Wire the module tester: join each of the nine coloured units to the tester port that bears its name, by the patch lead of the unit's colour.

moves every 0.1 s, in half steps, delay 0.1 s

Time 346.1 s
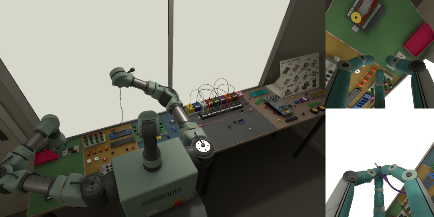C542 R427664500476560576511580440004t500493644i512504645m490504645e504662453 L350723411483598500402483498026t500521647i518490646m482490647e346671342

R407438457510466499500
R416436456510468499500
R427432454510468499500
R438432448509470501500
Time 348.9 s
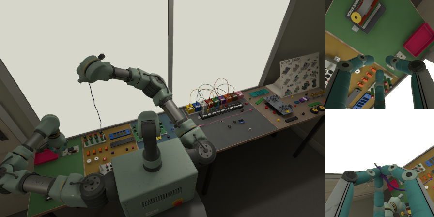C542 R404622450451553569531585457004t500493643i512504645m490504645e487628433 L350723411483599500402483498026t500521647i518490646m482490647e346671343

hold
hold
hold
hold
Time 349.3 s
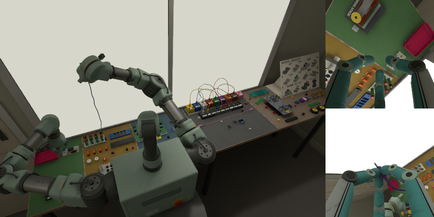C542 R404622450451553569531585457004t500493643i512504645m490504645e487628433 L350723411483599500402483498026t500521647i518490646m482490647e346671343

B500496500
B500489500
B499481500
B499474500
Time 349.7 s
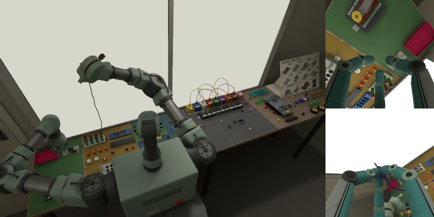C542 R405622450451553569532585457004t500493643i512504645m490504645e489628433 L351724412483599500401483498026t500521647i518490646m482490647e347670343

B498467500
B498460500
B498454500
B498448500
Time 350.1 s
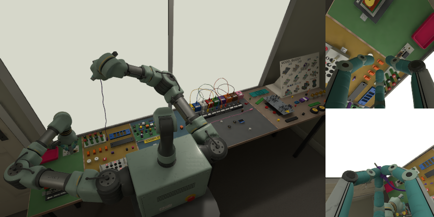C542 R420622455451553569531585457004t500493643i512504645m490504645e501628438 L365723416483598500402483498026t500521647i518490646m482490647e359670347

B498442500
B498437500
B497433500
B497430500
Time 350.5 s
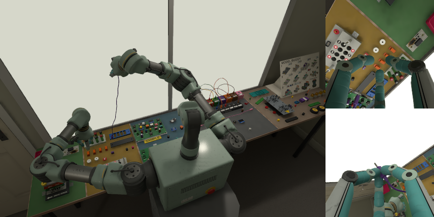C542 R441622463451553569531585457004t500493643i512504645m490504645e522628445 L387723424483599500401483498026t500521647i518490646m482490647e380670355

B497426499
B497424499
B497422500
B497421500
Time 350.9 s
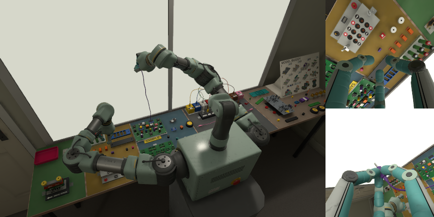C542 R470622472451553569531585457004t500493643i512504645m490504645e550628454 L416723434483599500402483498026t500521647i518490646m482490647e408670364

B497421500
B496421500
B497422500
B497424500
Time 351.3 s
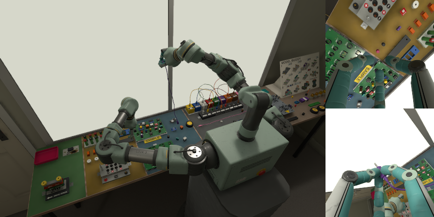C542 R500622482451553569531585457004t500493643i512504645m490504645e580628464 L446723444483598500402483498026t500521647i518490646m482490647e438670374

B497427500
B497430500
B497433500
B497438499
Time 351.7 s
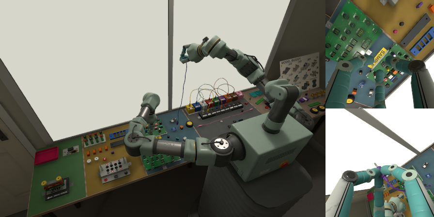C542 R528622492451553569531585457004t500493643i512504645m490504645e607628473 L473723453483598500402483498026t500521647i518490646m482490647e466671383

B498443500
B498449500
B498455500
B498461499
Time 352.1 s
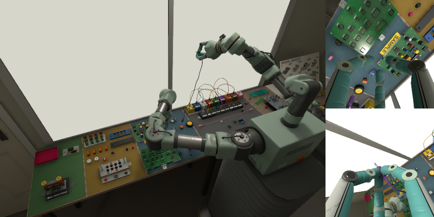C542 R549622499451553569531585457004t500493643i512504645m490504645e629628480 L495723460483598500402483498026t500521647i518490646m482490647e488671390

B499467500
B499474500
B499482500
B500490500
